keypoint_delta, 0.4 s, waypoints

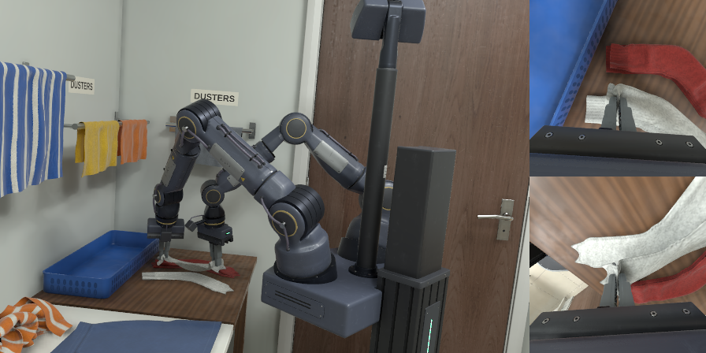R -112 479 1488, 11 99 13, -76 0 65, 3. L -285 479 1528, -8 94 34, 97 0 24, 4. Base. Camera 552, 1 13 99, 100 -8 0

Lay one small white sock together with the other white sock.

R499531484496500505502500499 L499531485503500501494500497 B500500500
